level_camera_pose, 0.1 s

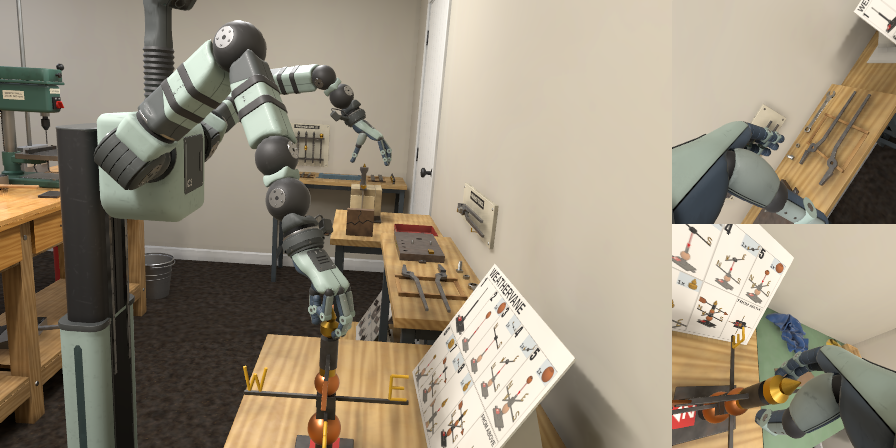R 5 336 761, -2 100 2, 69 3 -73, 38, tips 12 14 104, 20 65 105, 6 65 105, -8 34 55. L 107 168 1537, -1 100 0, -98 -1 21, 81, tips 13 10 103, 18 -89 104, 3 -89 105, -11 -90 102. Base. Camera 582, 1 23 97, 100 -5 0
R501584440498600502569503427038t500500500i500500500m500500500r500500500 L527542634499600500402499521081t500500500i500500500m500500500r500500500 B500500500

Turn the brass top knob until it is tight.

R501584440498600501593502464038
